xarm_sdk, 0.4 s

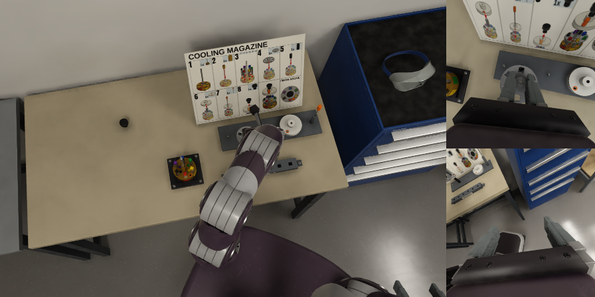R 181 -364 249, 61 30 -73, 33 -94 -10, 94. L 482 249 109, 30 41 -86, 60 -78 -16, 23. Base. Camera -31 126 1396, 31 13 -94, 40 -92 0
right.set_servo_cartesian([180.6, -363.6, 248.6, -172.0, -42.4, 14.2])
right.set_gripper_position(850)
left.set_servo_cartesian([481.5, 248.7, 109.3, -169.3, -28.3, 32.2])
left.set_gripper_position(208)
base.move(0.0, 0.0, 0.0)

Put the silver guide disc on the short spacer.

right.set_servo_cartesian([180.4, -363.5, 248.8, -172.2, -42.4, 14.3])
left.set_servo_cartesian([392.2, 296.1, 142.6, -174.8, -18.6, 0.8])
left.set_gripper_position(127)
base.move(0.0, -0.1, 0.0)
